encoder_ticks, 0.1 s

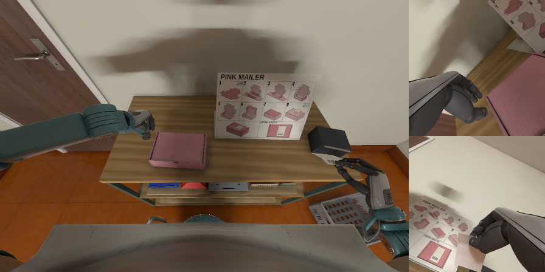R joints -47 37 25 100 15 47 44, 321 -459 909, 85 30 -43, 48 -13 87, 0, tips 15 41 123, 21 51 125, 4 53 125. L joints 62 58 -75 128 32 -74 69, 457 211 910, 2 1 -100, -100 6 -2, 23, tips 15 -28 124, 21 -65 125, 4 -66 125. Torso joints 314. Base. Head 0 56. Camera 137 -5 1357, 56 0 -83, 0 -100 0
1508,2471,2334,3185,2224,2578,2554,0,15,41,123,21,51,125,4,53,125,2758,2709,1200,3503,2412,1207,2833,23,15,-28,124,21,-65,125,4,-66,125,314,0,0,2048,2048,2686

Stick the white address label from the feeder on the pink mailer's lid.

1508,2471,2333,3185,2224,2577,2554,0,18,52,119,20,42,121,4,50,123,2758,2710,1200,3503,2412,1209,2833,23,15,-28,124,21,-66,125,4,-66,125,314,-2,42,2049,2049,2685
